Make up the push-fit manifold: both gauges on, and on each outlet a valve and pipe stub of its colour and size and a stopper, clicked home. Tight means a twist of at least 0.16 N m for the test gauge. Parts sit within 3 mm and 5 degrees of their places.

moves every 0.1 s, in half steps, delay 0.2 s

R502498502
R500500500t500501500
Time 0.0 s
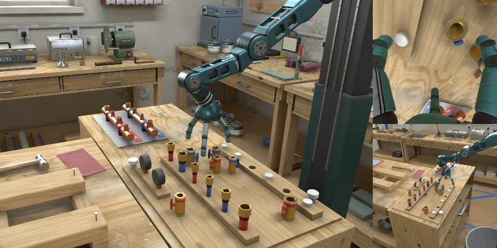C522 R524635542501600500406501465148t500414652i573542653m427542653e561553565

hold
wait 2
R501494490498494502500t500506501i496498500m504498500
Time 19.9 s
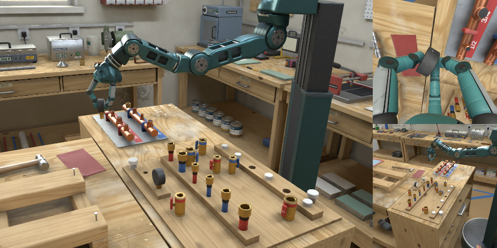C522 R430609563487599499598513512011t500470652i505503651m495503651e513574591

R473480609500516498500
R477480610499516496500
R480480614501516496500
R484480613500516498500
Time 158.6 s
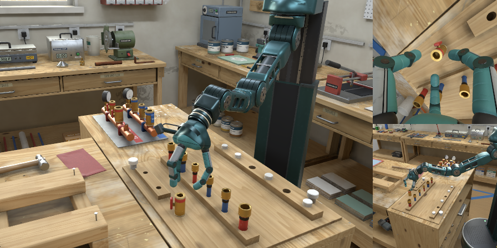C522 R504624454481593470559536572056t500463652i531518652m468518652e559588540

R495544493t500505500i496497500m504498500
R497536494t500505500i496498500m504498500
R497524496t500505500i496498500m504498500
R500514498t500505500i496497500m504498500
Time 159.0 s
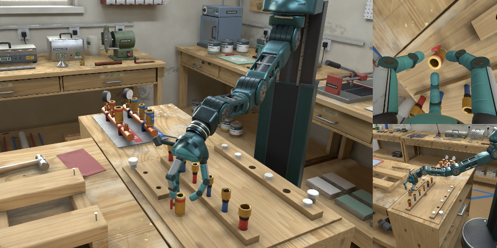C522 R503633453481594470560535572044t500470652i526515652m473516652e558586540

R500508498t500505500i496498500m504498500
Rt500505500i496498500m504498500
Rt500505500i496497500m504498500
Rt500505500i496497500m504498500
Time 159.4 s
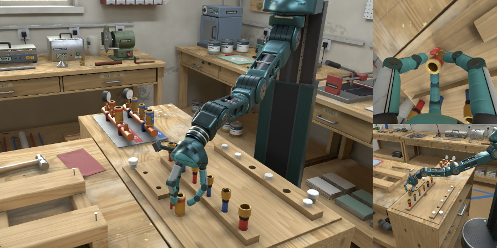C522 R502636452481593470559536572033t500477652i522513652m477513652e558584539

Rt500502500i496497500m504498500
Rt500499500i500500499m504498500
Rt500502499i498499499m501499499
Rt500516493i481489490m517490491
Rt500527485i469482479m528484480
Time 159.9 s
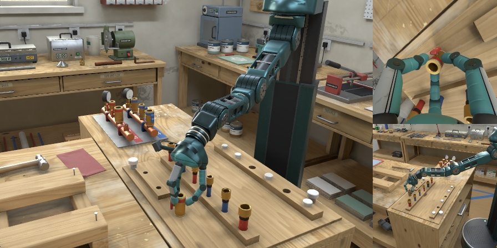C522 R502636452481593470559536572027t500479653i520511653m481511653e558584539

Rt500527485i468481477m530483479
hold
R498498500t500524486
R496486501i468481477
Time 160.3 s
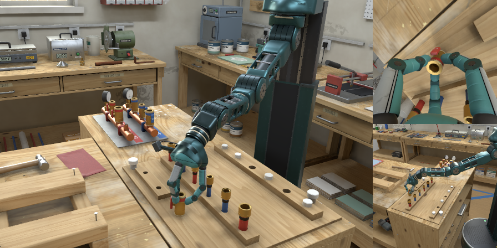C522 R502636452481593470560535572021t500483651i518510652m484509651e558584539

R491472505500502500500
R473462520500508502500t500525486i466480475m530483479
R453462539502514502500t500524487i468481477m528484481
R435464558504518499500t500527484i465479473m531482477
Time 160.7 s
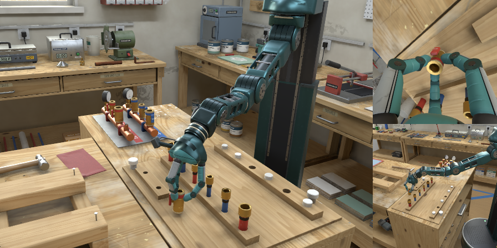C522 R501632453481593470560535572021t500483651i518510652m484509651e558584539

R427466569504520499500t500530481i461477468m535480472
R424466575504522499500t500532478i459476463m538479467
R426468579504524499500i459476463
R431466581504524499500i459476463m537479468
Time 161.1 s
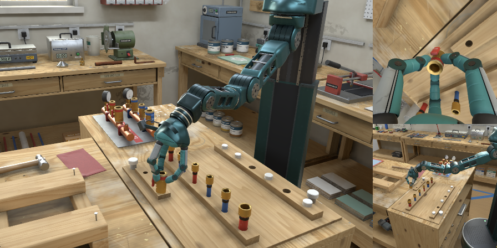C522 R487625465477594475569534564021t500483651i518510652m484509651e553585543

R433470584506524499500t500531479i459476463m537479468
R438472588504524499500
R440472589504526499500
R445474595504526499500
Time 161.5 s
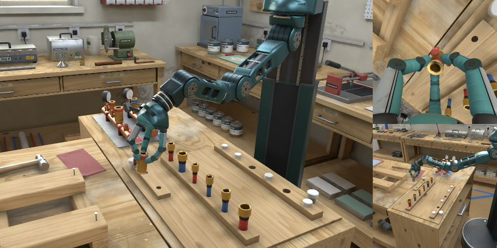C522 R473619482474595482579531552020t500484651i518510652m484509651e546585548

R449472594504526499500
R453474598502528498500m538480468
R455476599502528498500m538480468
R460478605502528498500m538480468
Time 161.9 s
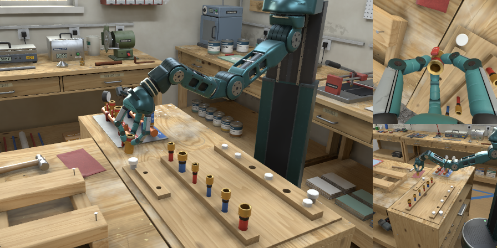C522 R461614501472595489588530537020t500484651i518510652m484509651e541586554

R464480604502528498500t501531480i459475462m538480468
R468480605502530498500m538480468
R473480607500530498500m538480468
R479484608500532498500t501531480m538480468
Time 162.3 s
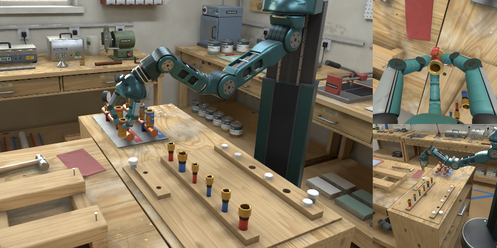C522 R453610523472596495594528519020t500484651i518510652m484509651e536587562

R483486609499532496500t501531480m538480467
R487490611499532496500t501531480m538480467
R491492610498532498500t501531480i459476462m538480467
R497500607498532498500t501530480i459476462m538481467
